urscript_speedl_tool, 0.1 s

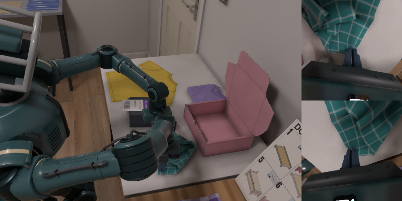R 65 817 660, 0 100 -1, 100 0 0, 3. L 47 817 834, 0 100 -1, -97 0 -24, 4. Base. Camera 830, 2 61 79, 100 -3 0

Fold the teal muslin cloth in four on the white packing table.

speedl(in_tool([0.000, 0.000, 0.000, 0.00, 0.00, 0.00]), a=5) # right
rq_move(255) # right
speedl(in_tool([0.000, 0.000, 0.000, 0.00, 0.00, 0.00]), a=5) # left
rq_move(255) # left
set_base([0.000, 0.000, 0.00])
